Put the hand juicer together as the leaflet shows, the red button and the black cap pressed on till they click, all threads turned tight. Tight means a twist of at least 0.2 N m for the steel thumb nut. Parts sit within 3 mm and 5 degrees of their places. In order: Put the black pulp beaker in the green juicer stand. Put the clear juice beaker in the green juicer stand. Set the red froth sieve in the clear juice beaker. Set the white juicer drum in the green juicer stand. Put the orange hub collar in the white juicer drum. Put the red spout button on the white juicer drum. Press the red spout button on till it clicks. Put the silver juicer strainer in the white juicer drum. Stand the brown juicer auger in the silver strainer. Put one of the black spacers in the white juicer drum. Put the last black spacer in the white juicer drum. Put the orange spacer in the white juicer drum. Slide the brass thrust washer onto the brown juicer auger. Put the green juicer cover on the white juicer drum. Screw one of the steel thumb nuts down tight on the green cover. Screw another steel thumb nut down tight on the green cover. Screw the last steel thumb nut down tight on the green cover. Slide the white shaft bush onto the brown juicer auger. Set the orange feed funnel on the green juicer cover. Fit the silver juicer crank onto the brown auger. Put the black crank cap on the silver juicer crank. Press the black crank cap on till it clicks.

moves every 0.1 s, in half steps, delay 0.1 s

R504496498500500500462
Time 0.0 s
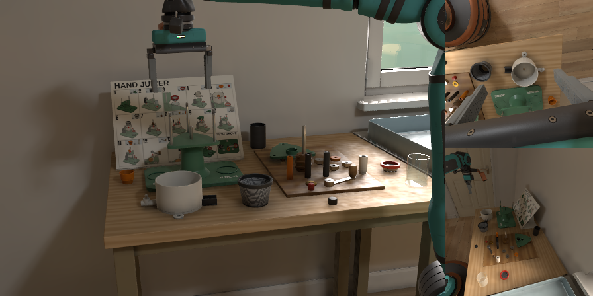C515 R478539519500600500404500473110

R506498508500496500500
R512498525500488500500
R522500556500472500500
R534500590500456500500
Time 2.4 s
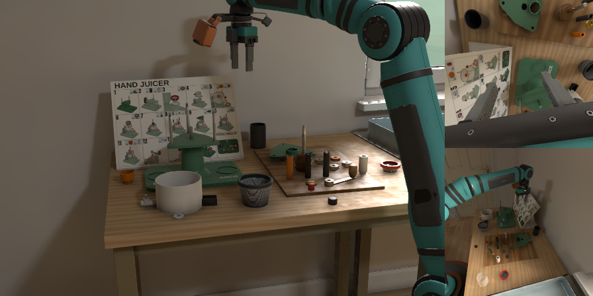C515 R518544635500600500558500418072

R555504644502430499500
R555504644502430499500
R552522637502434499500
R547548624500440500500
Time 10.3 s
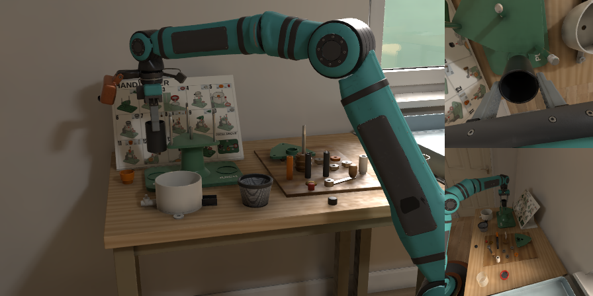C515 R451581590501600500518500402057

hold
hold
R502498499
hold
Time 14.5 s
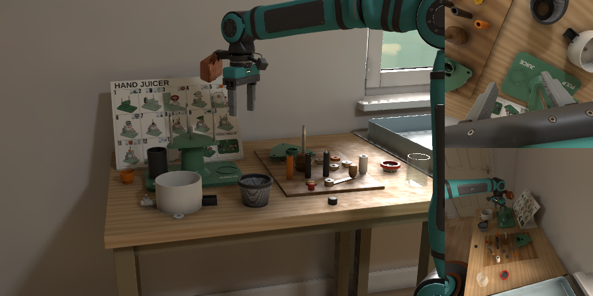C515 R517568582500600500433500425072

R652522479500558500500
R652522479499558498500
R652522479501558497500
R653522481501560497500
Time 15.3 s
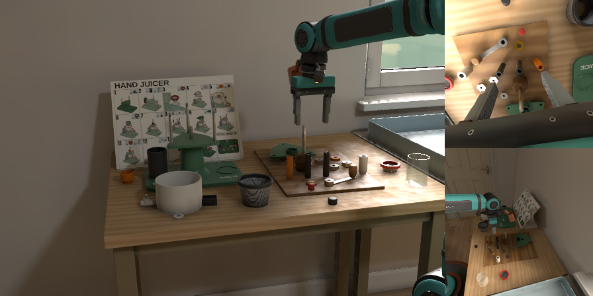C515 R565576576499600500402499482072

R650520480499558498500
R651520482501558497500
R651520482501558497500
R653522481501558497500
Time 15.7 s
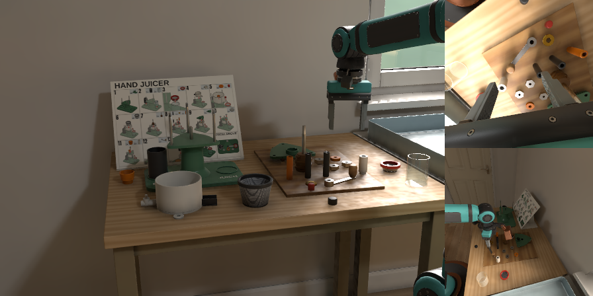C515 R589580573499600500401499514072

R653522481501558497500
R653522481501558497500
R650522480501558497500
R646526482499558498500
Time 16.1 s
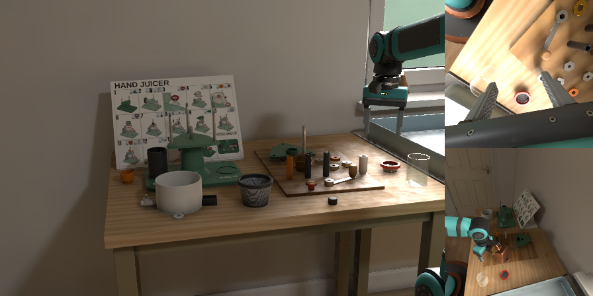C515 R612584570499600500411499545072

R637534482499554498500
R604540486498540496500
R568542490500524496500
R533530495
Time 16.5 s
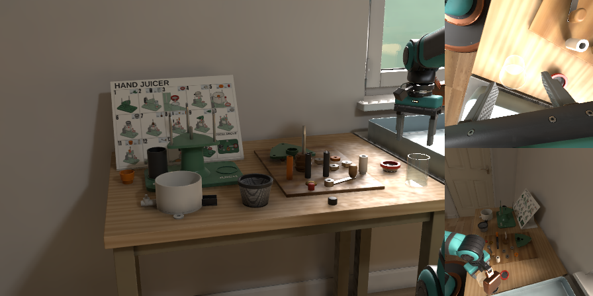C515 R632589568499600500427499568072

R514516498501504497500
hold
hold
hold
hold
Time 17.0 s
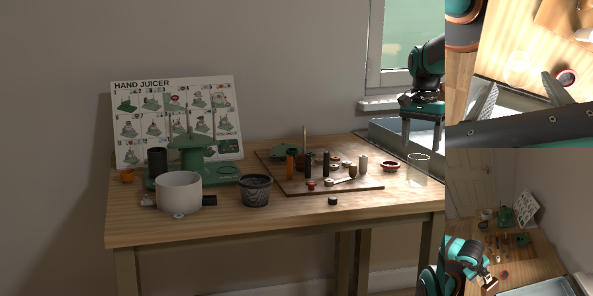C515 R635593568500600500429500570072

hold
R500498500
R500500500
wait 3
R499510498
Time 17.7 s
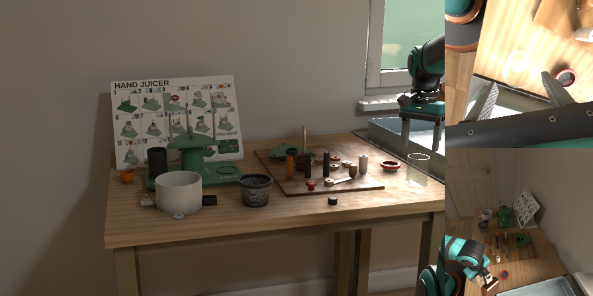C515 R635593568500600500429500570072

R498522496
R498540496
R499552494
R500550496
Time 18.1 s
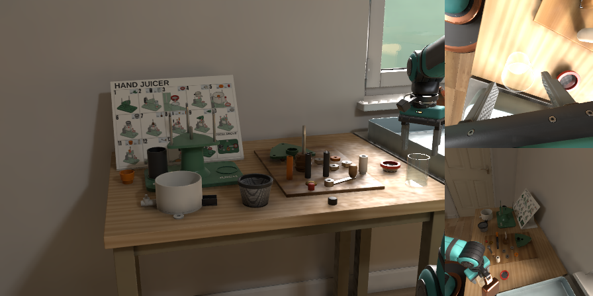C515 R635597568500600500429500570072

R500538496
R501522497
hold
hold
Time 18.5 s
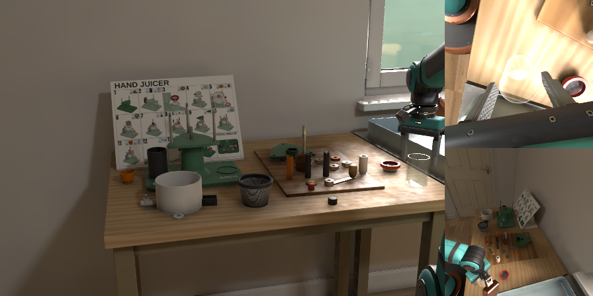C515 R635603567500600500429500570072

hold
R500498500500500500477
hold
hold
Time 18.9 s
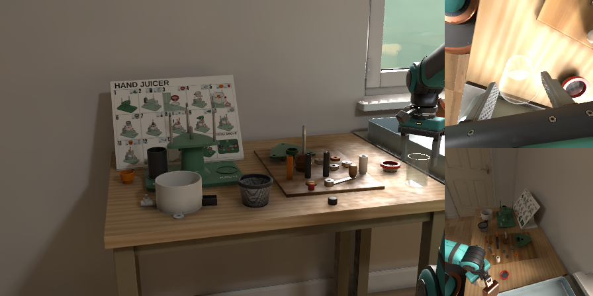C515 R635603567500600500429500570060

hold
R501494497
R499482498
R497460499
R486428502
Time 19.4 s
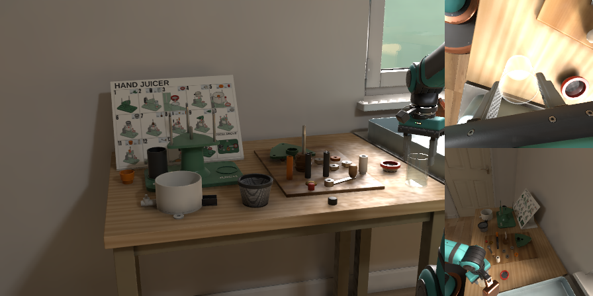C515 R635603567500600500429500570056

R469400506
R440394513500502500500
R410400520
R388414524501504502500
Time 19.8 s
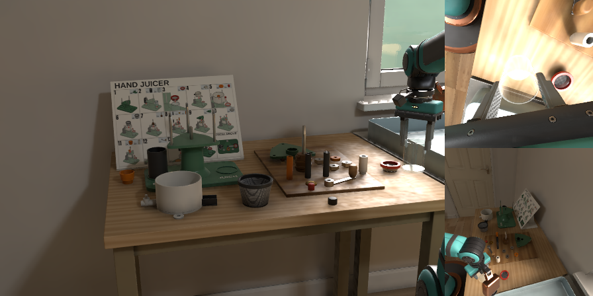C515 R631590568501600500429500570056

R376424528499504503500
R368434529499506503500
R364440531
R362446532501506502500
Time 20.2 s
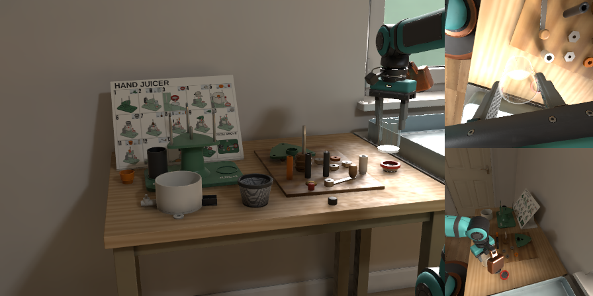C515 R613577573501600500431500572056

R360450531
R358456532501506502500
R356462533
R356470533499506503500
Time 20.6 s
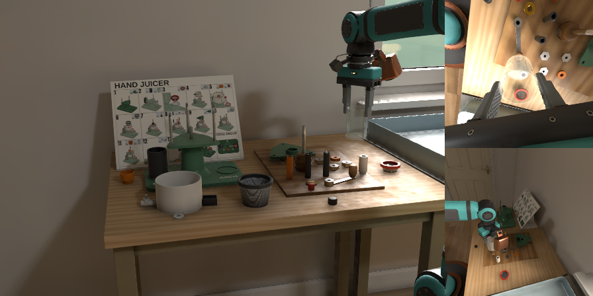C515 R591569578501600500433500574056

R354478533499506503500
R353484534499506503500
R353490534500506500500
R353498534500506500500
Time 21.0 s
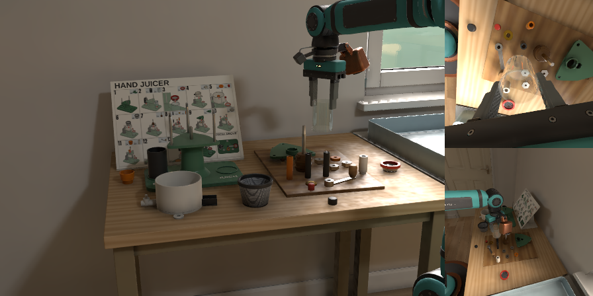C515 R568565584500600500435500576056

R353506534
R354514533499506503500
R354520533
R356528533501506502500
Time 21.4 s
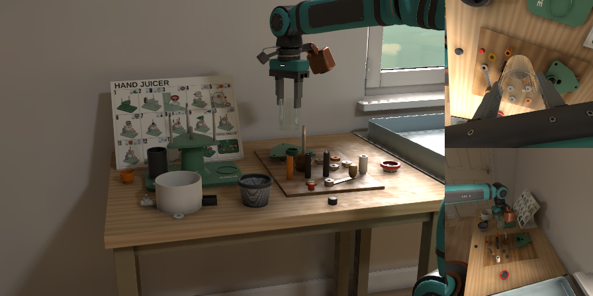C515 R542566590501600500438501578056

R357534534501506502500
R361544533
R365552533501506502500
R377568530
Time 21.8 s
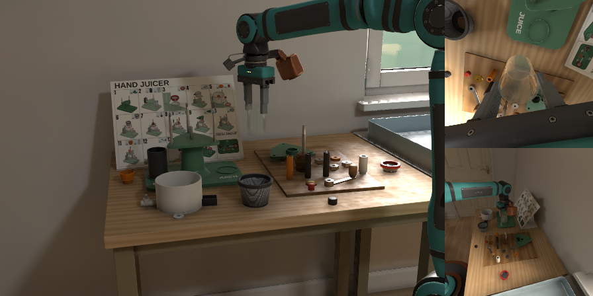C515 R522570595501600500440500580056

R397580525
R428580516498502501500
R460566510
R484542503
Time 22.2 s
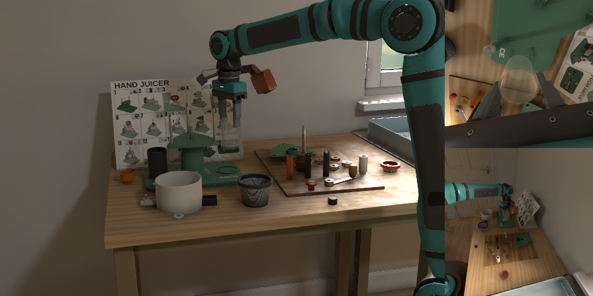C515 R504582599501600500441500581056

R496520500
hold
hold
hold
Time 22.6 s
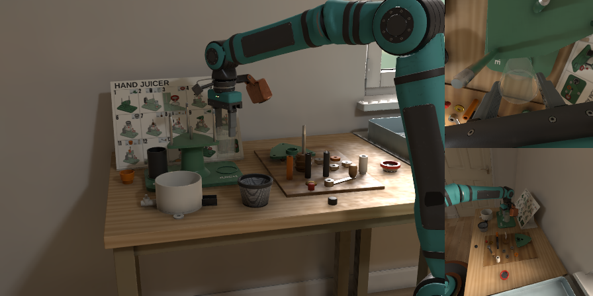C515 R502588600500600499442501581056

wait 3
R504496500
hold
hold
R504496498
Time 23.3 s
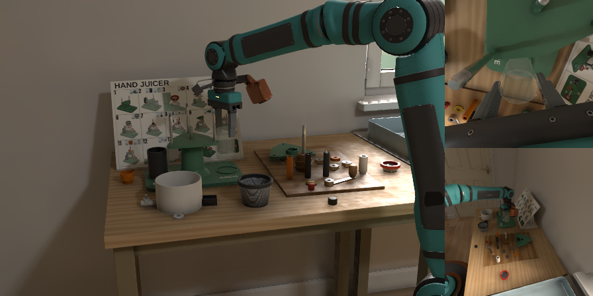C515 R502588600500600499442501581056

hold
hold
R502512499
R503528501
R503548501
